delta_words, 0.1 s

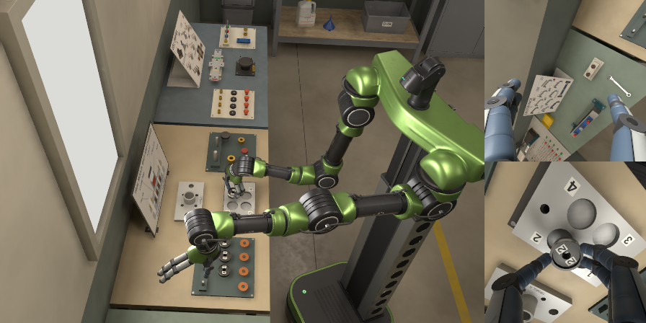R 19 1638 1342, 0 100 -1, 67 -1 -75, 41, tips 0 -29 144, 12 30 146, -12 29 146. L -119 1209 671, -47 87 -14, 81 49 32, 126, tips 0 75 145, 12 -74 147, -12 -74 147. Base. Camera 2561, 3 73 68, 100 -4 0

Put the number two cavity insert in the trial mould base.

R right 1 down 6 away 14 cw 1 close 15t500523492i500479494m500480494 L right 0 tipaway 0 B500500500
